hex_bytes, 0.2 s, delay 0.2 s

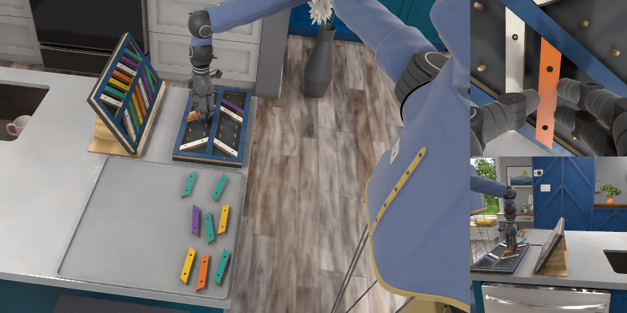R -52 1167 1509, 1 100 0, 50 0 -86, 14, tips 0 -20 176, 15 17 178, -15 16 178. Base. Camera 2149, 4 67 74, 100 -6 0

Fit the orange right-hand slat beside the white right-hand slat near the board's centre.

7F380D8267FC7CE810FFA800800800800800800800800800800800800
